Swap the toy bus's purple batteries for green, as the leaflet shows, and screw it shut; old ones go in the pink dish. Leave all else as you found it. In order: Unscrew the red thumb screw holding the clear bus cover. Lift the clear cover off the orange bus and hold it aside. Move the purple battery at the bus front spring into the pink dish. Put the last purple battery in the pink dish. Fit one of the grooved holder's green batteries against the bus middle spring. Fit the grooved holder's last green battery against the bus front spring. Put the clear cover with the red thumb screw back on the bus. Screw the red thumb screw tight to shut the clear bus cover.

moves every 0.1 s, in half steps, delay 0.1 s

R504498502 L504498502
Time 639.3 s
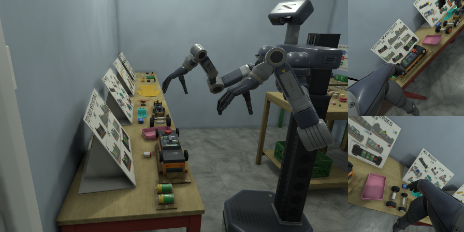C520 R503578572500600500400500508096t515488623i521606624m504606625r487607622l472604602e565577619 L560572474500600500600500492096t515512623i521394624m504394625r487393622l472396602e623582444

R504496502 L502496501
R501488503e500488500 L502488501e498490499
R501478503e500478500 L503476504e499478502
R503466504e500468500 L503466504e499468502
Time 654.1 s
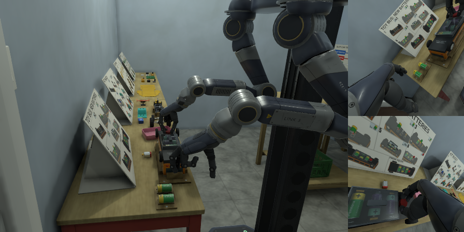C520 R495605500500600500407500536015t515530624i525560626m506561625r490540563l479539557e596563508 L515593401500600500595500470089t515505624i523401626m506400625r490460566l479461560e615555389

R501500503500500500500l501500498
R501500503500486500500r500500497l500500498
R501500503498472499500l500500498
R501500503498464499500
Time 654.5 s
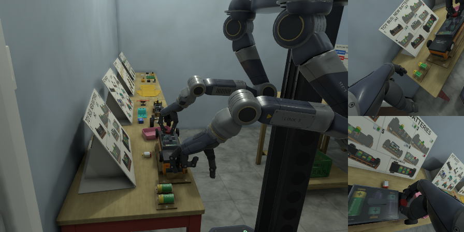C520 R495605500500600500404500530016t516530624i523560626m506560625r490540560l479540555e597563508 L515593401500600500595500470089t515505624i523401626m506400625r490460566l479461560e615555389

R502500501500462500500i497481492m500486493r500501497l500501498
R502500501500462500500t501536483i497478491m500485492l500501498
R502500501500464500500t500540480i496476489m500484491
R503500499500464500500t499543477i495474488m499482490r500501499l500501499
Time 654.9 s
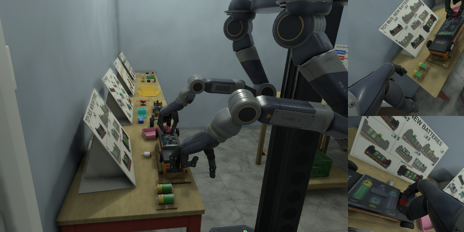C520 R495605501500600500400500502015t520530624i526560626m506559625r490541557l478541552e598563512 L515593401500600500595500470089t515505624i523401626m506400625r490460566l479461560e615555389

R501500498500462500500i492477490l500501499
R503500499500462500500i490480491m497480489r500501499
R500500504500466500500t506543477i494478490m497478488r499501499
R499500506500478500500i498476489r499502499
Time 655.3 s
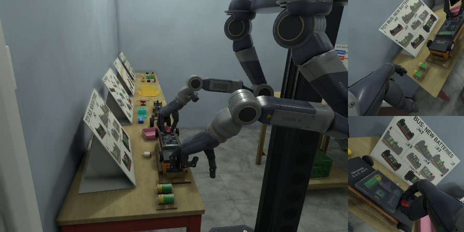C520 R495605500500600500404500472014t513531624i522560626m503561625r490542556l478542551e596565516 L515593401500600500595500470089t515505624i523401626m506400625r490460566l479461560e615555389

hold
hold
hold
R500498504500504500500t503533485i498481492m502484492
R500498504500506500500t501512497i500493498m501495498
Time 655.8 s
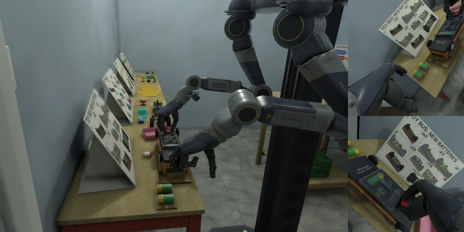C520 R495604500500600500405500468014t515531624i522560626m503560625r490543556l478542551e595565516 L515593401500600500595500470089t515505624i523401626m506400625r490460566l479461560e615555389

R500498504500508500500t500499500i500501500m500501500
R501496503500510500500t500498500i500502500m499502500
R501490503500522500500t500497500i499503500m499503500
R501486503500538500500t500497500i499504500m499504500
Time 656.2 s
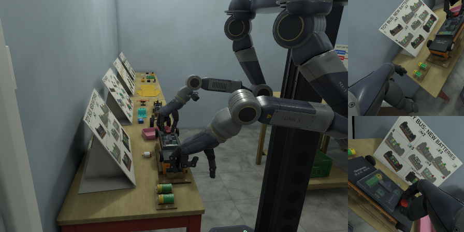C520 R495604500500600500404500474019t515528624i522562626m503562625r490543556l478542551e596565516 L515593401500600500595500470089t515505624i523401626m506400625r490460566l479461560e615555389

R504490502501562498500t500496500i500507499m501506500r500498504l501498503e507494477
R503494499501580498500t500498500i501505499m502504500r500499503l500499503e497496470
R501496498500590500500m503502500r500498507l501498505
R499496502501594503500i502500500r500500504l500499503
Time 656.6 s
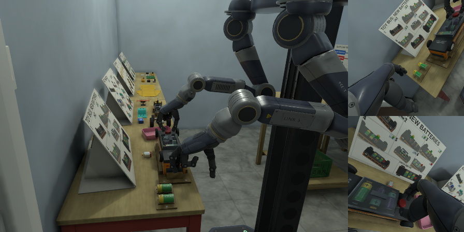C520 R495602500501600500401501517029t514525624i522568625m504568625r490542559l478541553e597564511 L515593401500600500595500470089t515505624i523401626m506400625r490460566l479461560e615555389

R500498504501592503500i501500500e444516482
R500500504500584500500r500500502l500500502e445508462
R501502503500580500500r500500502
R502504501500586500500r500500502
